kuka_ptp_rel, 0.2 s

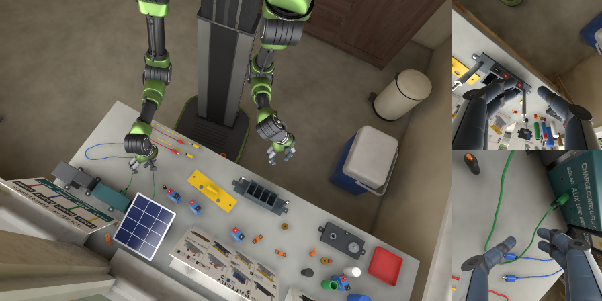R joints -11 9 93 12 -111 53, 536 -154 834, 34 -26 -91, 71 -56 42, 34, tips 0 -26 146, 12 25 147, -12 25 147. L joints 20 -18 135 -46 -105 -92, 322 400 941, 21 16 -97, -49 87 3, 34, tips 0 26 146, 12 -25 147, -12 -25 147. Torso joints 657. Base. Camera 842 241 2175, -36 -5 -93, -33 94 8

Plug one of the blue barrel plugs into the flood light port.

R: PTP_REL {A1 3.05, A2 0.95, A3 -1.24, A4 5.94, A5 -0.07, A6 13.54}
L: GRIP(34.4)
